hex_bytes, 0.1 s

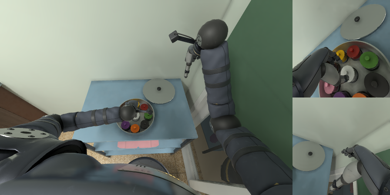R 194 346 417, 0 100 0, 27 0 96, 96, tips 15 -12 123, 21 106 124, 4 106 125, -13 107 122, -28 104 102. L -68 642 331, 0 100 0, -1 0 -100, 26, tips 16 -19 125, 15 -76 126, 6 -44 73, -10 -40 66, -22 -39 59. Base. Camera 718, 0 82 57, 100 0 0

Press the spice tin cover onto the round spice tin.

80080080080080080000080080080080080080080080080080080080080080080089A7267DA805801855E207E79048357E272D8318007F682680080282B80380A81E800800800
